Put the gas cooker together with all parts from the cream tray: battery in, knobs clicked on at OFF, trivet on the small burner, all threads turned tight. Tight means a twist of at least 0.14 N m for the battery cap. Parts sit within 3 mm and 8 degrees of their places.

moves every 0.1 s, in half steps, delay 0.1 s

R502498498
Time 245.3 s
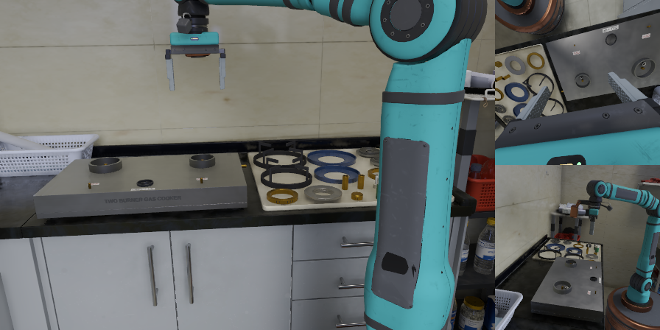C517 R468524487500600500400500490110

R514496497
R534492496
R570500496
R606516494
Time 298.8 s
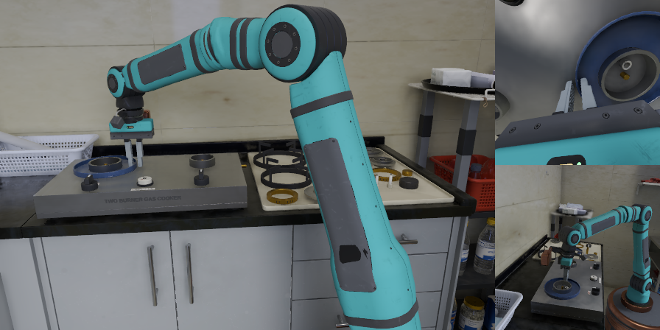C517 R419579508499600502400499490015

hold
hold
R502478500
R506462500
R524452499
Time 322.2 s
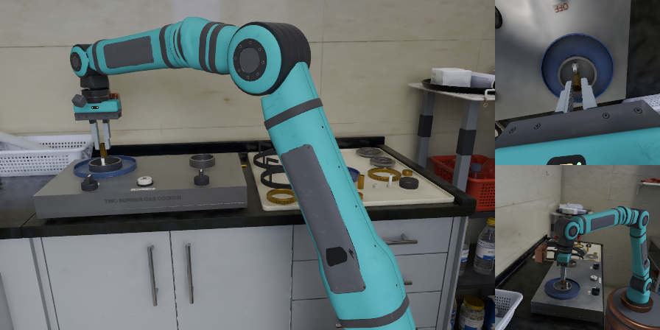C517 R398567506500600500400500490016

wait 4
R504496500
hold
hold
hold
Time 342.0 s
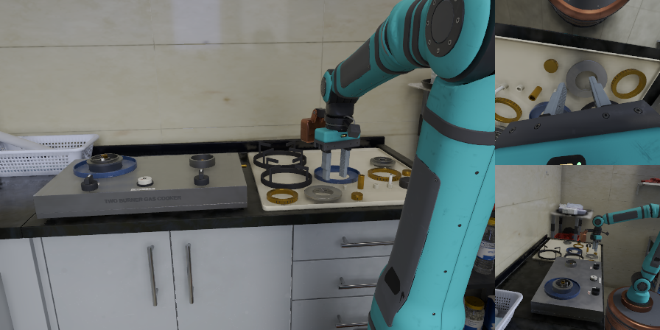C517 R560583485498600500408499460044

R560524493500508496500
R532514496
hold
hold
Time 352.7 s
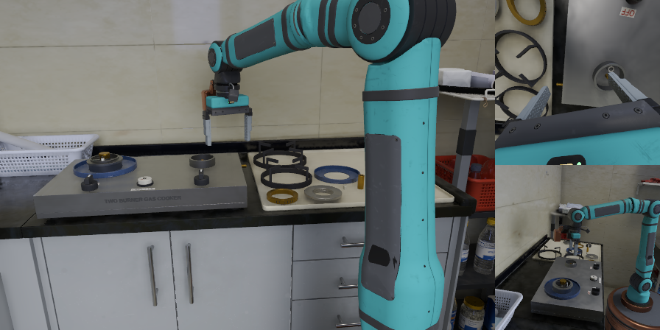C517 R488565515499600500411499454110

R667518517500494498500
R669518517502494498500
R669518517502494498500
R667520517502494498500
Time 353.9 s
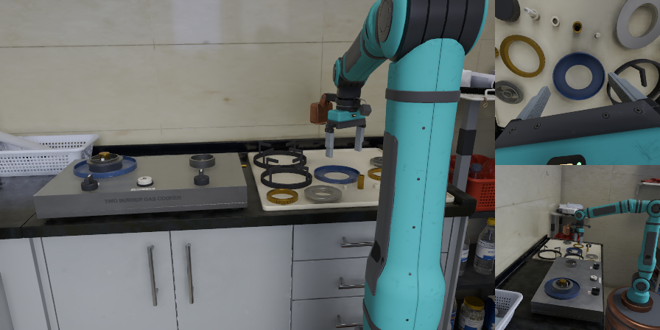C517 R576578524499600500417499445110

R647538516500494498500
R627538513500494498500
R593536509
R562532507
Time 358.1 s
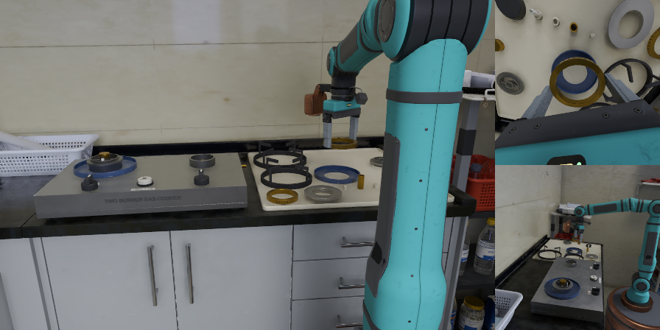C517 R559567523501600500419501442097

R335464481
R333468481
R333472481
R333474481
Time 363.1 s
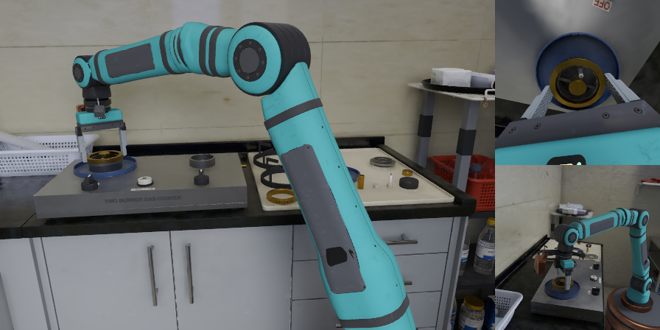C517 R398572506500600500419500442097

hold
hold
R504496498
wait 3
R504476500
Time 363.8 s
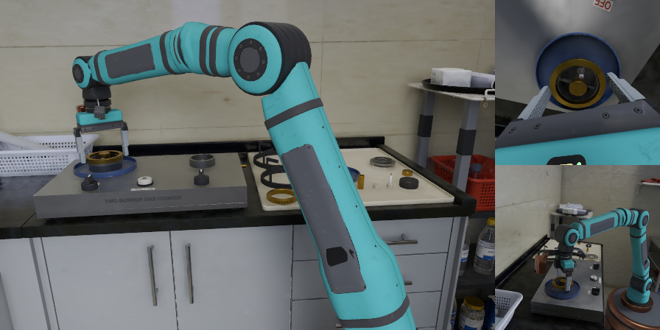C517 R398572506500600500419500442106

R514454503
R547436514500498500500
R586434528500496500500
R622446540500494500500
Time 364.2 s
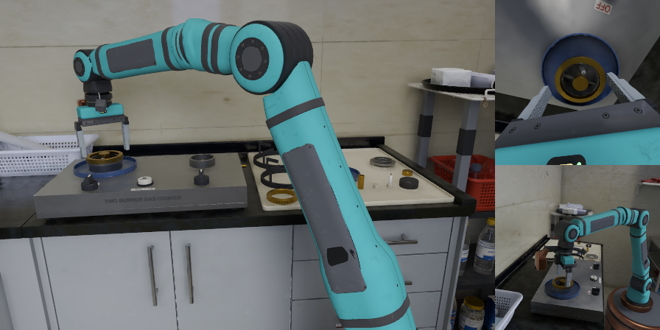C517 R401567507500600500419500442106

R643462547500492500500
R653478550500492500500
R657490552500492500460
R657496552500492500460
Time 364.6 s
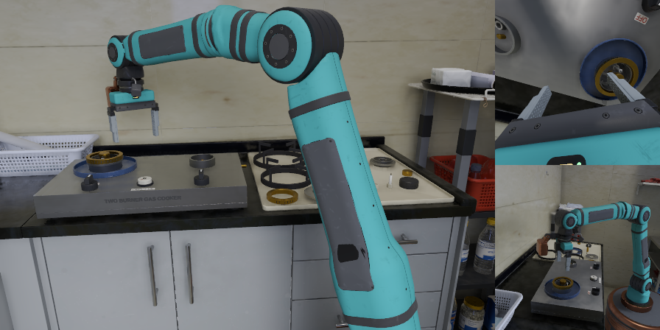C517 R426560516500600500422500438103

R657502552500492500460
R657506552500492498460
R657510552502492498468
R657512552502492498500
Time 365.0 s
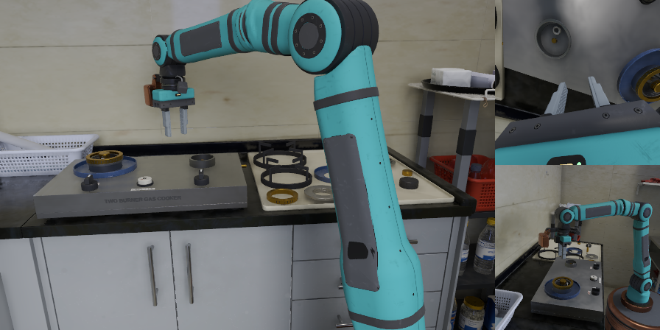C517 R449560524500600500424499435031

R657514552502494500500
R657516552500494500500
R657518552500492500500
R655520552502492498500
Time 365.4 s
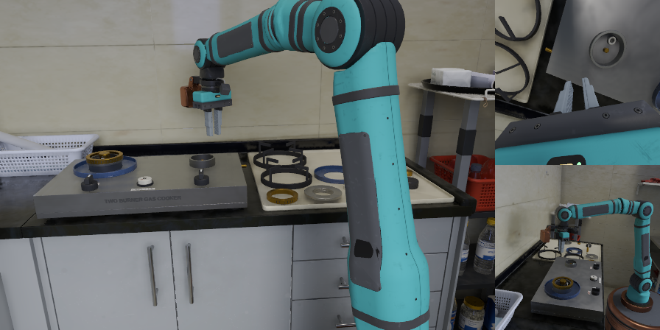C517 R479564534499600500427499431020

R655522552502492498500
R655522552502492498500
R657524552
R655528552500494498500
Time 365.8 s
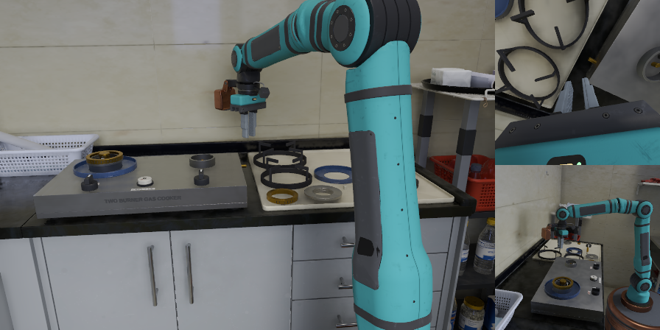C517 R506568543500600500431500428020

R651528552500492498500
R639528547
R620526540502494500500
R590524531502496500500
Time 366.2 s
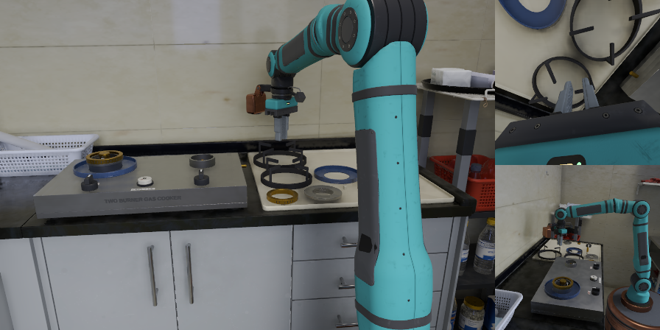C517 R528572551500600500433500425020

R561518521
R535512510500498498500
R514504503
hold
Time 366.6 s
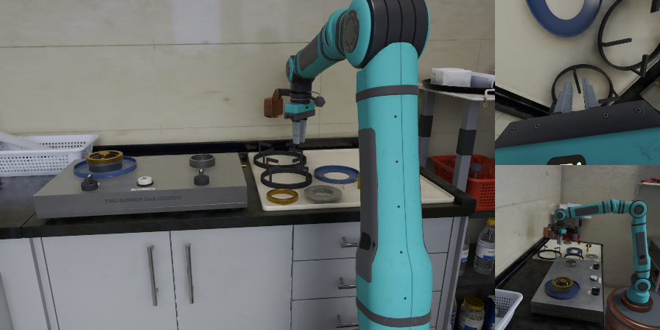C517 R541576555500600500435500424020

hold
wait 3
R498498498
hold
hold
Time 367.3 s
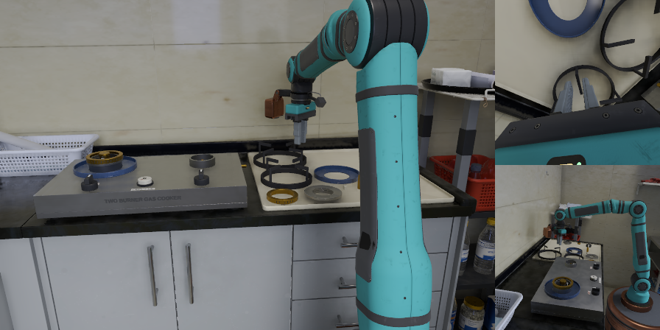C517 R541576555500600500435500424020

hold
R502510498
R504524496
R504544496
R502556498
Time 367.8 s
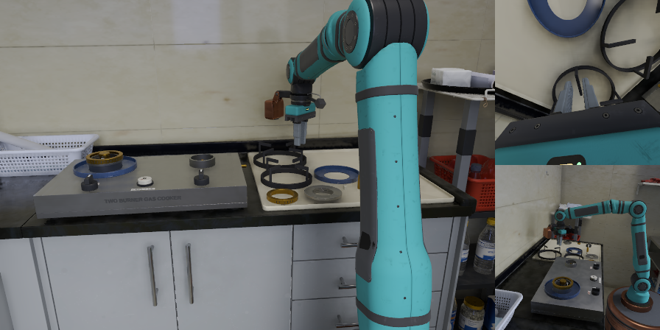C517 R541579555500600500435500424020

R500558498
R500554498
R500540498
R500526498
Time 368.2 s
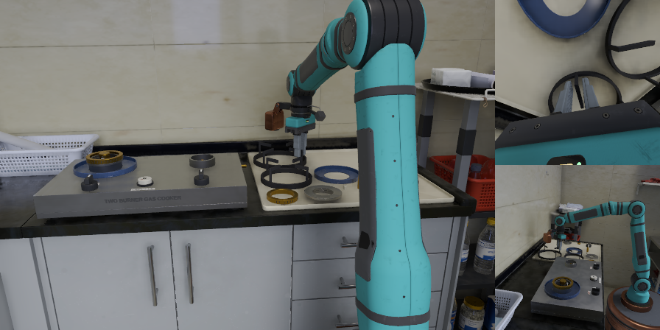C517 R541588555500600500435500424020

R500512498
R500504498
hold
hold
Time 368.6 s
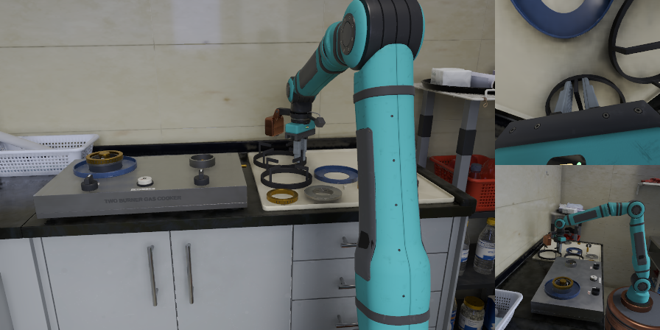C517 R541592555500600500435500424020

R500498500500500500481
hold
hold
hold
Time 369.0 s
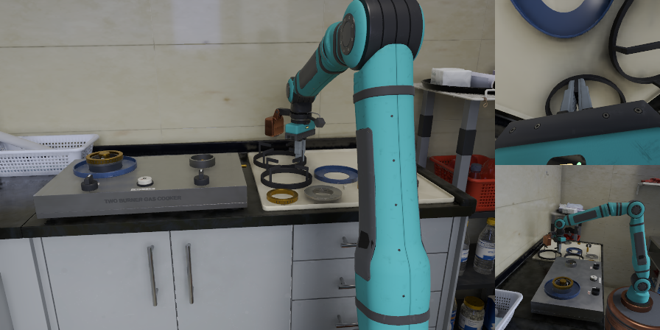C517 R541592555500600500435500424006

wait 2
R502478498
R500456496
R487422491
R469394484
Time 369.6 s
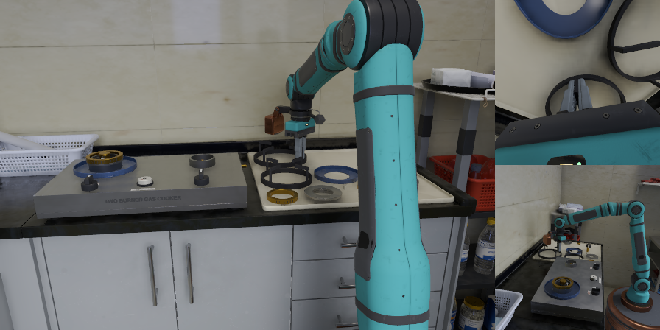C517 R541586555501600499435500424006

R436384469
R408386455
R383402442
R368418435
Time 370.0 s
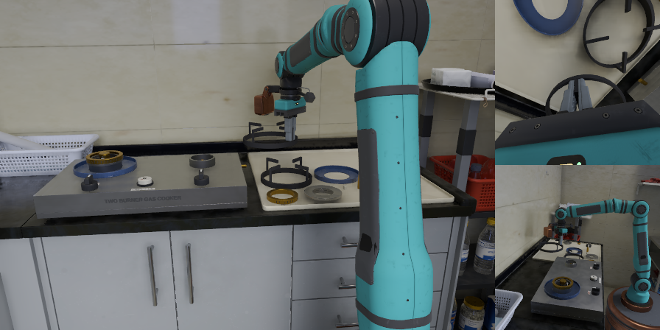C517 R527568548501600499435500424006

R360434431
R356444427502498504500
R352454426
R352460426
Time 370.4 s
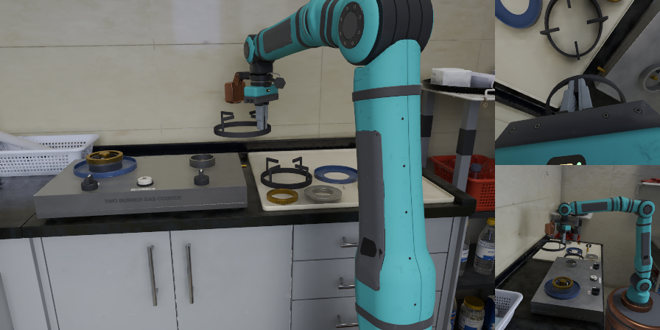C517 R503559537501600500436501423006

R350468426
R350474426
R348478426
R348482426
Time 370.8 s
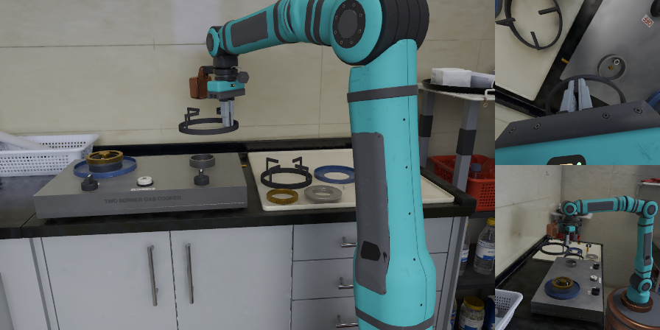C517 R477554524501600500436501423006

R348488424
R350492424
R350498424500498502500
R350502426
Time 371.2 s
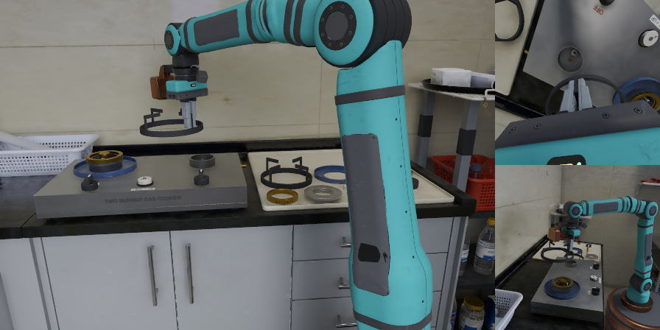C517 R451553511501600500436501423006

R350510426
R352518428
R362530433
R381540440
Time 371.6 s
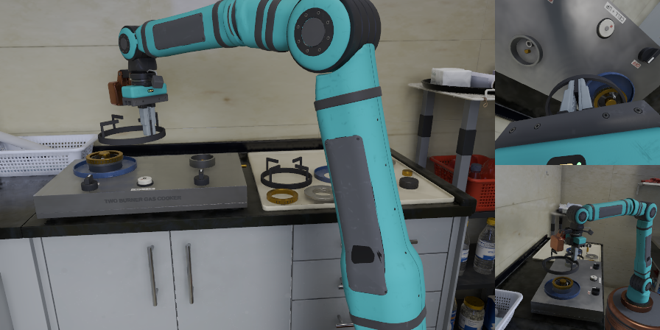C517 R426556499502600500436501423006

R414552456
R444558471
R473556487
R490544495502500504500
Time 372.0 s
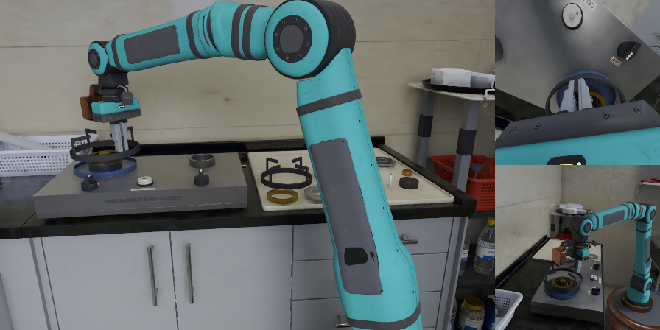C517 R414566493502600499436501423006

R498524498
hold
hold
hold
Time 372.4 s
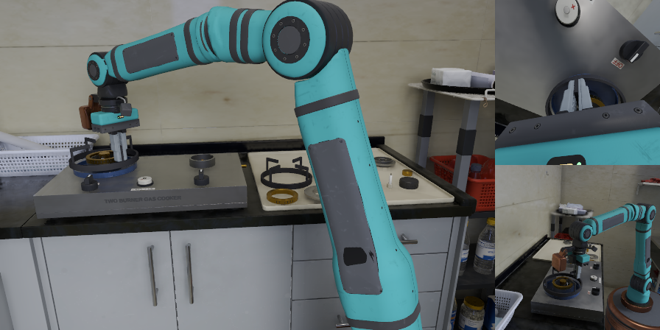C517 R414570493501600500437500423006

hold
R502494500502500504500
R502498500
R502502498
R500506498
R500506498
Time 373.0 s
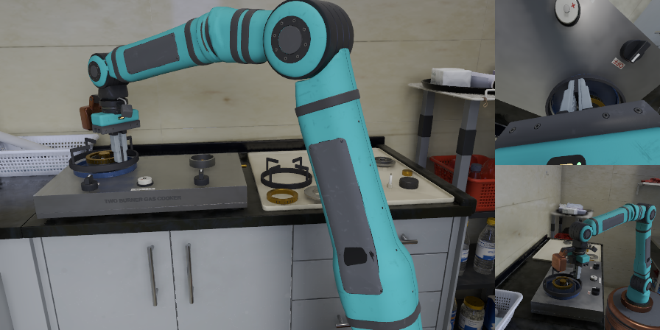C517 R414571493500600500437500423006

R502506500
R502506500
R502508498
R500508498
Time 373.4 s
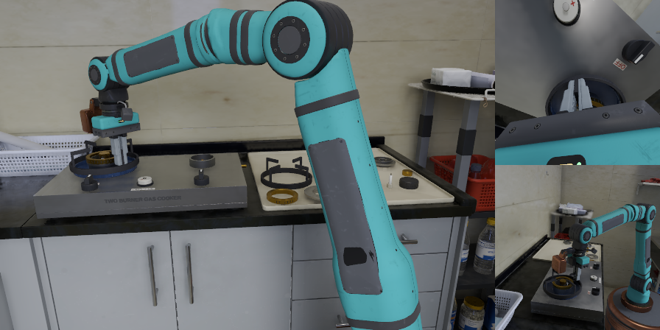C517 R414573493500600500437500423006

R502508498
R502506500
R502504500
hold
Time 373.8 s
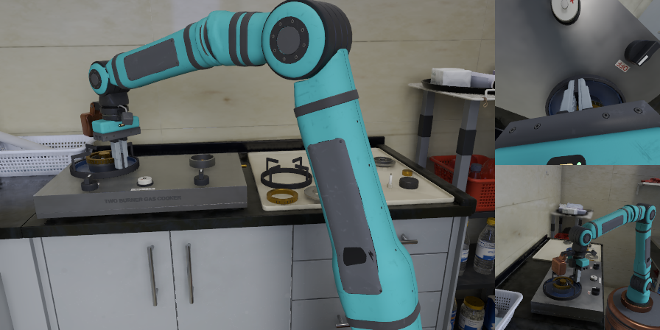C517 R414575493500600500437500423006

hold
hold
hold
R502494498
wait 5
R502498498500500500510
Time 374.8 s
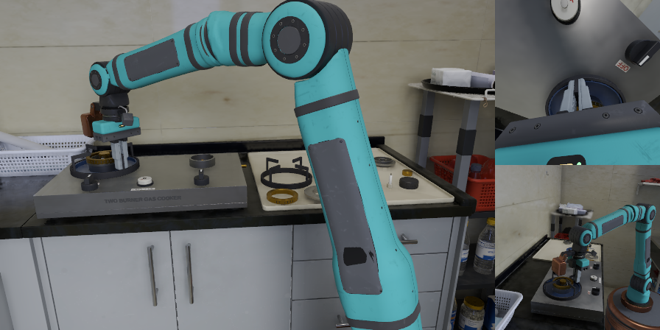C517 R414575493500600500436500423006

R502498500500500500509
hold
hold
R502496498
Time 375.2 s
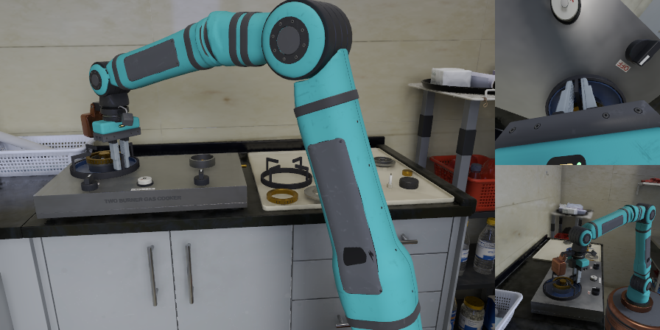C517 R414575493500600500436500423015

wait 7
R504496498
hold
hold
hold
R502476498
R502454500
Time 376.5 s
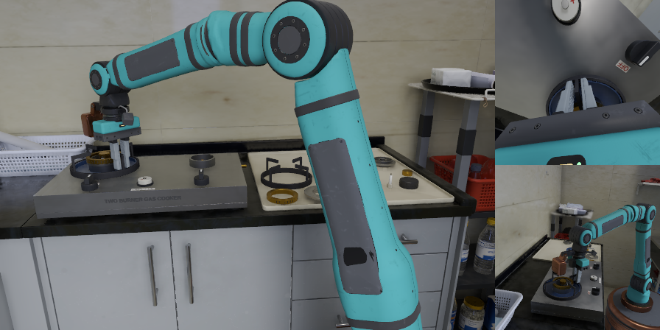C517 R414575493500600500436500423015

R508426500
R522414503
R559418513500502500500
R597434525500504500500
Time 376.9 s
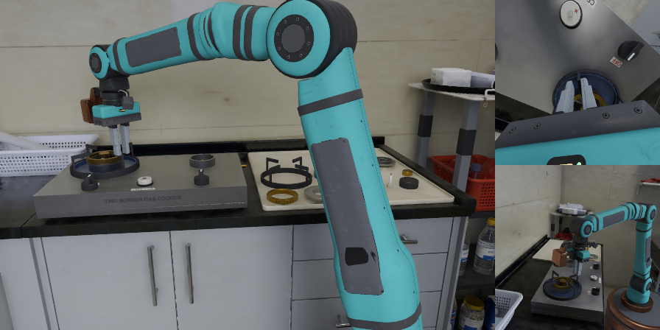C517 R417562494500600500436500423015

R630456535500506500500
R646474538500508500505
R654488540
R656496540502506500500
